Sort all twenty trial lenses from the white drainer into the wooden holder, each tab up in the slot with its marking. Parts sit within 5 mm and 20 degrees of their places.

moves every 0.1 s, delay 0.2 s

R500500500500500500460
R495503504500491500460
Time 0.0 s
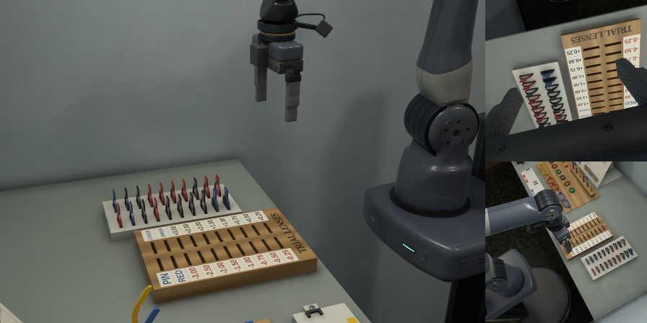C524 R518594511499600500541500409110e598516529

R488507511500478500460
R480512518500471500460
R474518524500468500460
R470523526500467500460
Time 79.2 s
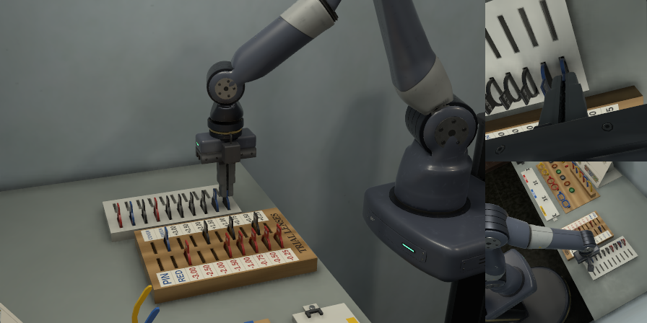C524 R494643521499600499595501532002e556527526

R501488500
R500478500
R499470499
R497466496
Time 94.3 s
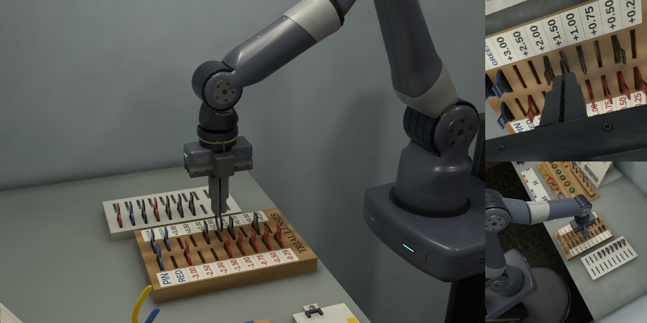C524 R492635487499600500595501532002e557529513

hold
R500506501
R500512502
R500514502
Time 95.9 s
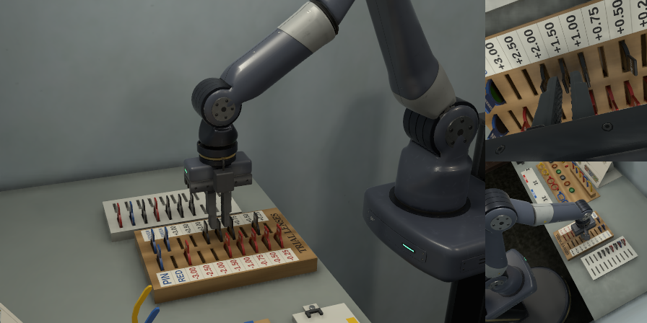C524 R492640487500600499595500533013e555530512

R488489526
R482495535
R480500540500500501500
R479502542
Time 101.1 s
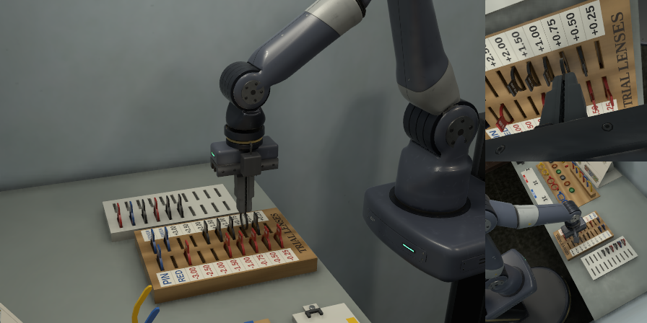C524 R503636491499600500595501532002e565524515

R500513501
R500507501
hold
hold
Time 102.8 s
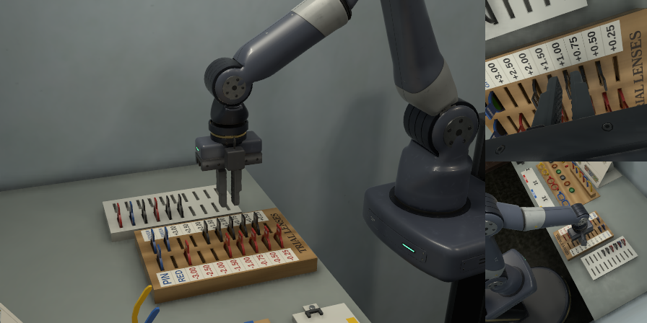C524 R493635498500600500595501532013e558527518

R466501524
R468502523
R476505519
R483507513
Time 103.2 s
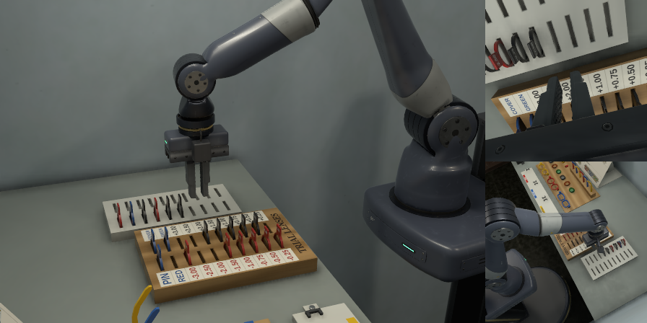C524 R478636509500600500595500532013e547533521

R492504506
R498501502
hold
hold
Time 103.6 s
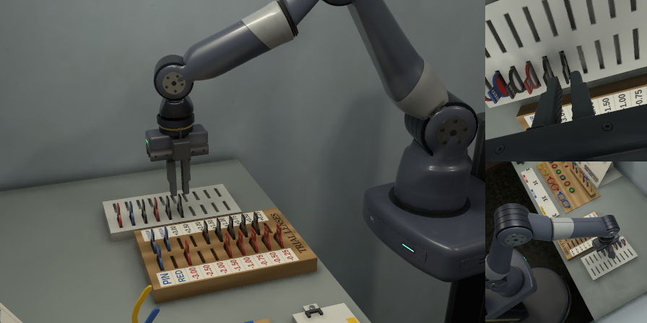C524 R471638513500600500595500532013e544536523

R501507501
R501513501
R501512500
R501506500
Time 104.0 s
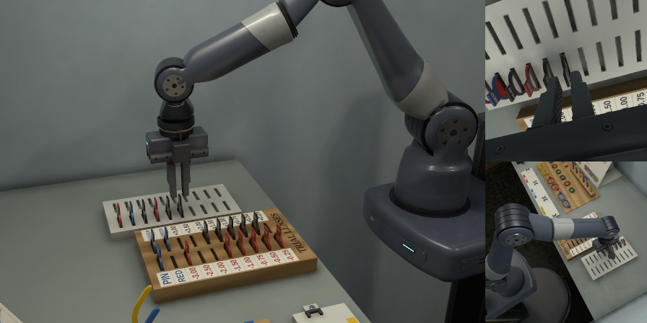C524 R471641514499600500595501532013e542537523

R501502500500500501500
hold
hold
R501499501499500500487
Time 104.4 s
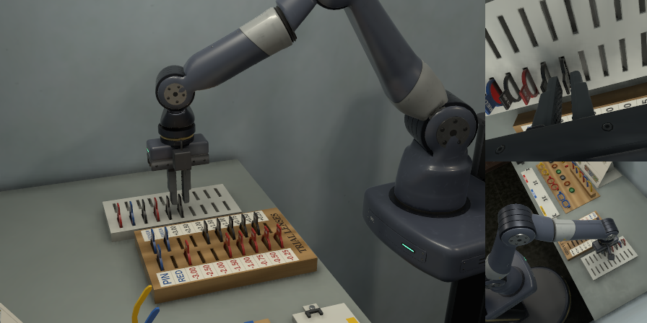C524 R472643513499600500595501532013e542537522

hold
R500499501500500500500
hold
R501498500
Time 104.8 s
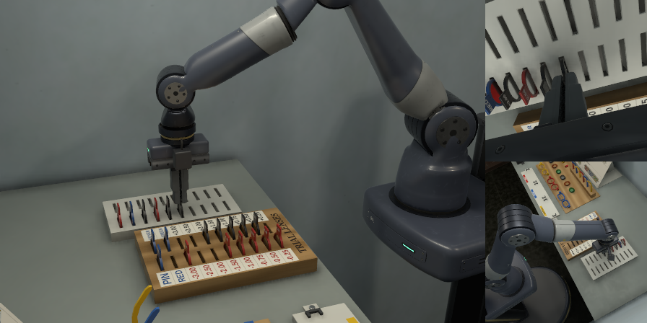C524 R471643514499600499595501532002e542537523

R501489500
R501478500
R501469499
R502466495
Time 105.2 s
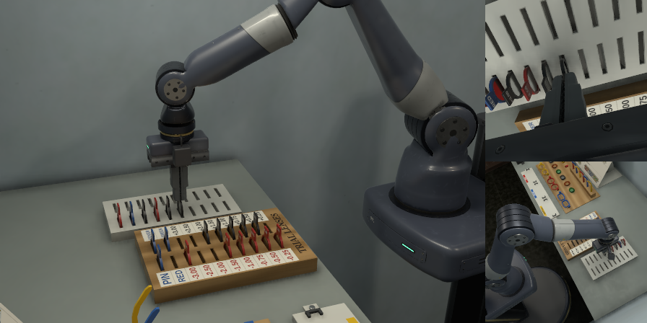C524 R472638513499600499595501532002e544536523

R506470482
R509478470
R510488466
R510496469
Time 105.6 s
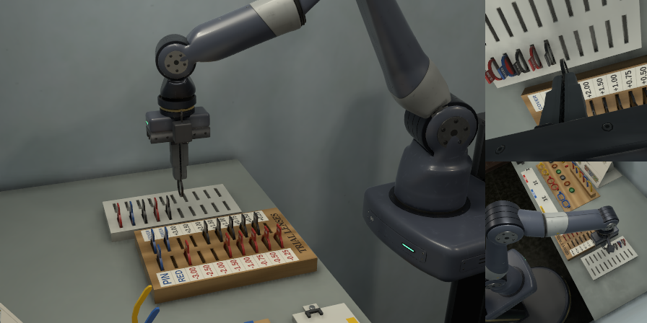C524 R474626506499600500595501532002e550532520

R510500472
R509500472
R510505469
R510512469
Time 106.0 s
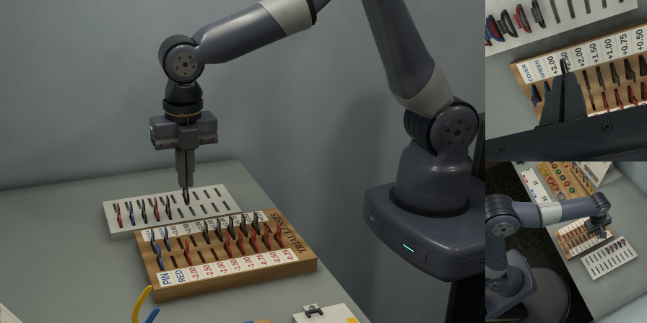C524 R478625493499600500595501532002e552531515

R507521479
R504526491
R502517498
R501506500
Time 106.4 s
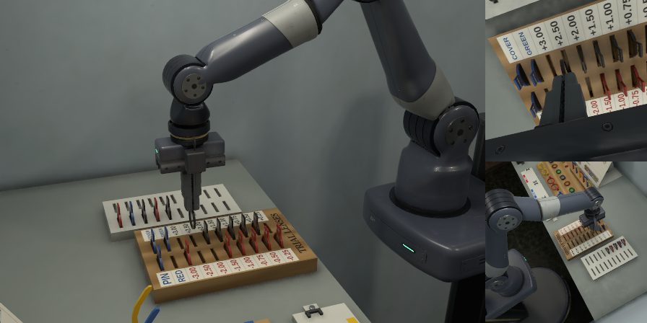C524 R481633483499600500595501532002e550534510

hold
R500499501
R500500501
R500506501
R500513500
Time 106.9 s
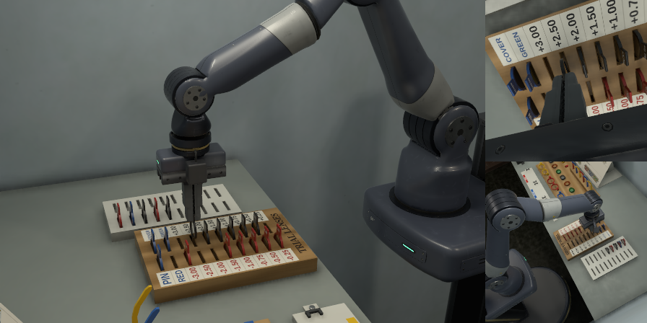C524 R480635483499600499595501532002e549534510

R500515500
R501512501
R501506501
hold
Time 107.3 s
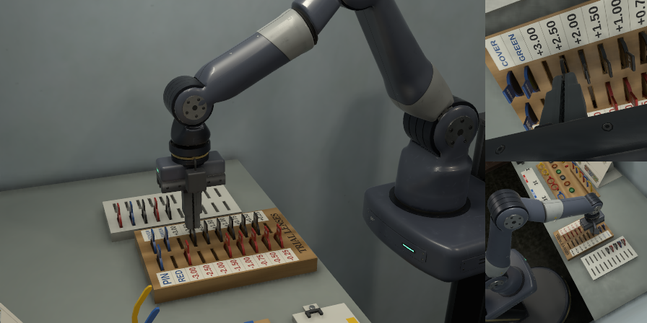C524 R480640483499600499595501532002e547536509

hold
R501499501500500500511
hold
hold
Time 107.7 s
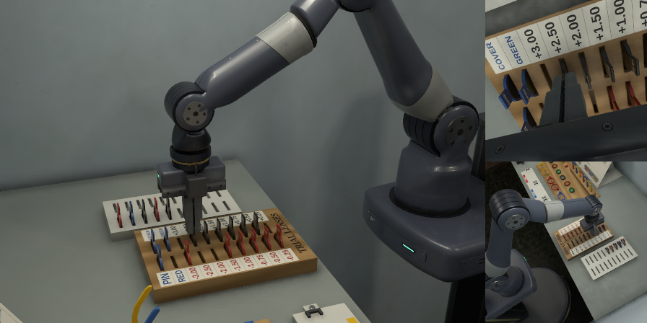C524 R480641483499600499595501532002e547536509

hold
R500498500
R500490500
R499482502
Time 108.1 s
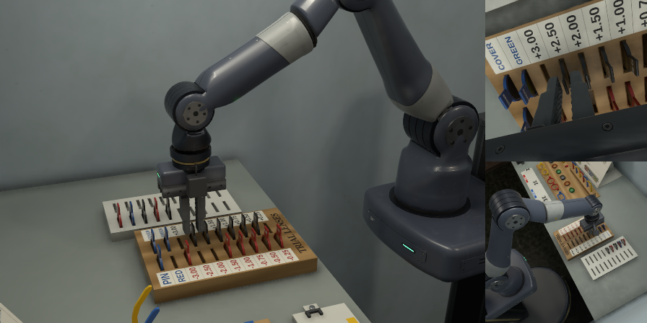C524 R480641483499600499595501532013e547536509

R494483514
R488490526
R483497535
R480500540
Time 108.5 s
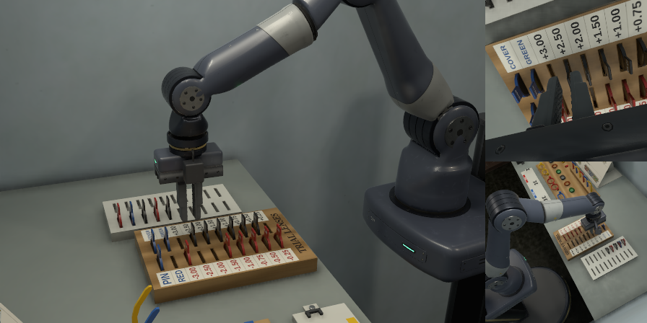C524 R478635489499600499595501532013e548535512

R479502542
R480502541
R485504531
R491506520
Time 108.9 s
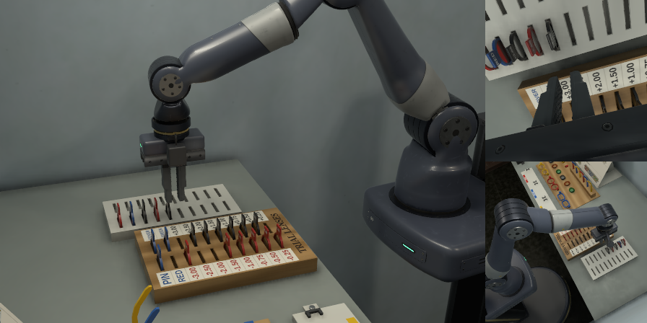C524 R468636506499600499595501532013e542537520

R496504510
hold
hold
hold
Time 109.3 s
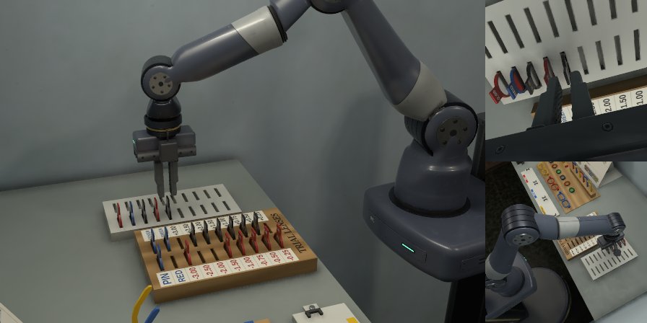C524 R466638512499600499595501532013e540539522

R501507500
R502514500
R501513500
R501506500
R501502500
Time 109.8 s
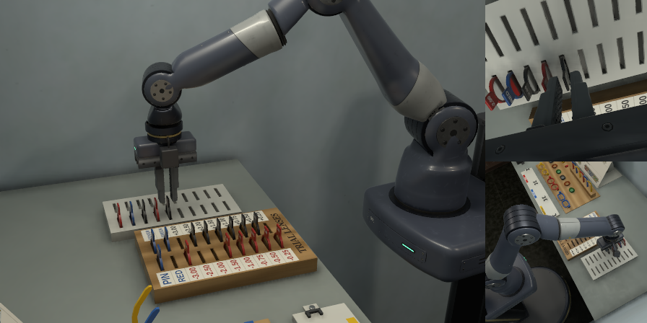C524 R466642512499600500595501532013e539541522

hold
hold
R500499500500500500487
hold
hold
